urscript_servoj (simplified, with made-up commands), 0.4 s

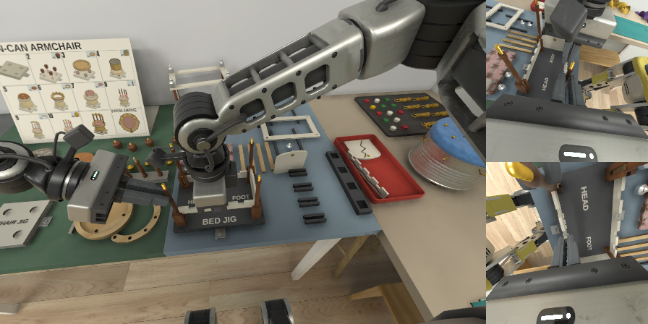R joints 105 8 -110 110 -82 68 8, 323 22 83, 1 0 -100, 100 0 1, 4. L joints 81 76 -101 126 -44 39 -75, 324 118 130, -1 -87 -50, -100 1 0, 8. Torso joints 374. Base. Head -6 49. Camera 117 -10 444, 66 -7 -75, -11 -99 0
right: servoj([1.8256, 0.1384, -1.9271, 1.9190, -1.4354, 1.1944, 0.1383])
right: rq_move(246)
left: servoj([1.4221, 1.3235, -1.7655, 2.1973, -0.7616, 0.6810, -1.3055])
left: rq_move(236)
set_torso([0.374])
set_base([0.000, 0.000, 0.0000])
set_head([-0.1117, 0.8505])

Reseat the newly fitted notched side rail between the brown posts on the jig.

right: servoj([1.7751, 0.1180, -1.9835, 1.8984, -1.4920, 1.1496, 0.1525])
right: rq_move(255)
left: servoj([1.4225, 1.3400, -1.7595, 2.1883, -0.7472, 0.7009, -1.3224])
left: rq_move(255)
set_base([0.000, 0.000, 0.0003])
